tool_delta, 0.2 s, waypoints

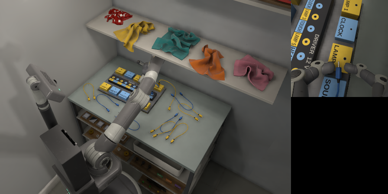R -28 1333 1398, -43 88 21, 35 -5 94, 19, tips 0 -22 158, 30 125 156, 0 20 160, -30 125 157. Base. Camera 1381, 0 74 67, 100 0 0

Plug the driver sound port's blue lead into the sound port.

R487501494497513510501t500499499i500500500m500500500r500500499 B500500500
